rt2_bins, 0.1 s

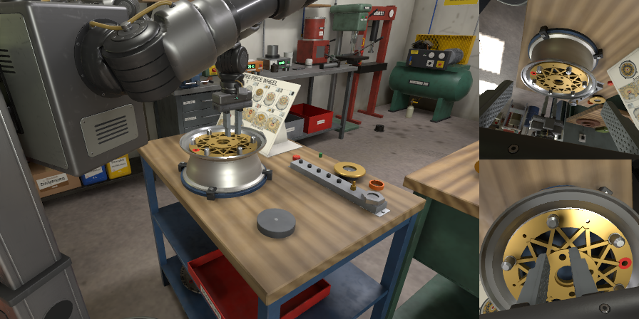R 430 -222 179, 0 0 -100, -87 49 0, 25. L 535 110 307, -21 -60 -77, 94 -33 0, 110. Base. Camera -295 -621 477, 80 42 -43, 46 -89 -1

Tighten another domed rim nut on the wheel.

0 134 137 128 128 128 170 196 128 128 128 128 128 128 0 128 128 128
